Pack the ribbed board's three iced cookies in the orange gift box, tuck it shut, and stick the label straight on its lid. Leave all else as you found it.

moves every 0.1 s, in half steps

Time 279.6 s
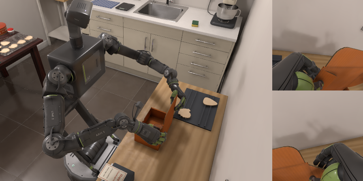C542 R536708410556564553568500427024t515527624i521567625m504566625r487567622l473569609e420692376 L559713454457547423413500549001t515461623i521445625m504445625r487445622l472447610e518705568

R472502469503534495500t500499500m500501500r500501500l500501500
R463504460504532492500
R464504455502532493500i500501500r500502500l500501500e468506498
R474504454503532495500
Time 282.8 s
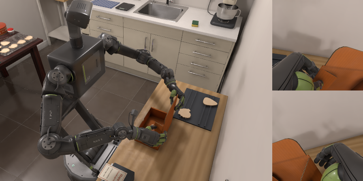C542 R536711414553549569579501439039t514518624i521572625m504573625r487574622l473576609e417688374 L559713455464547419409501541000t514460623i520445625m504445625r487444622l472447610e518704571

R510496502502476499500t502521496i499490498m500494499e525442490 L497500500500506500500
R507496502502480499500t501499500i500502500m501500500e522472498 L497500500501506502500
R506496508502482499500t501495502i500503501m500500501r500498500 L497498500501506502500
R509498511500478500500t501496501i500501500m500501500r500496500l500496500 L497498500500506500500
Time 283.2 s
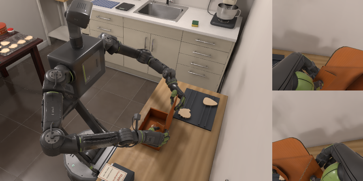C542 R537711414541547578588501453029t514526624i521570625m504570625r488572622l473574609e422681373 L559713455460547421411500545000t514460623i520445625m504445625r487445622l472447610e519703570

R510500512500474500500t502506499i500496499m500498499r500496500l500495500 L497500500500508500500
R508500514502474499500m500498499r500494500l500494500 L499498498500506500500
R508498514500478497500i500498500m500499500l500496500
R507498512499484498500
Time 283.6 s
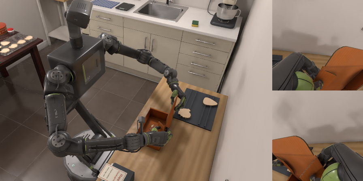C542 R539711417526547584595500470023t514530623i521567624m504569624r488565622l473568609e427688376 L559713454457547423413500549000t514460623i520445625m504445625r487446622l472447610e519703569

R506498511500490500500t501502500i500498500 Lm500507496r501501500
R505498509t501502500m500499500l500499500
R503498507r500499500
R502498506500504500500t501503500m500499500l500498500
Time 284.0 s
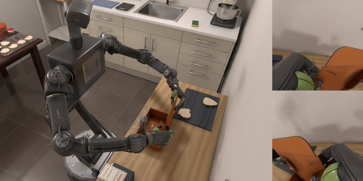C542 R540711418522547585597500475021t514530623i521565624m504568625r488564622l473567609e430690377 L559713454457547423413500549000t514460623i520445625m504445624r488446622l472447610e519703569

R501498507500506500500i500499500m500499500
R499498506499506498500t501504499i500498500m500498500r500499500
Rt502505499l500499500
Rt502506499i500497500m500498500r500499500l500499500
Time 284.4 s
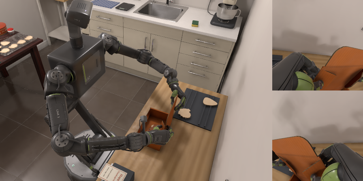C542 R541711419525547585596500471018t514532623i521564625m504566625r488563622l473565609e429689377 L559713454457547423413500549000t514460623i520445625m504445624r488446622l472447610e519703569

Rt502507499i500496499m500498500r500499500l500499500
Rt501507499i500495499m500497500r500498500l500498500
Rt501508498i500494499r500498500
Rt501504499i500496499r500498500l500498500
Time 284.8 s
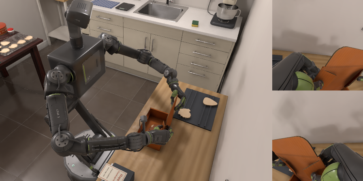C542 R541711419526547584596500471012t515536623i521562625m504563625r488561622l473563609e429689377 L559713454457547423413500549000t514460623i520445625m504445624r488446622l472447610e519703569

Ri500495499m500499500r500498500l500498500
Rm500499500
Rt501504499r500498500 Lt501485494i500508497m501506497r499500500
Rm500499500l500499500 Lt500488495i500507498m501505498
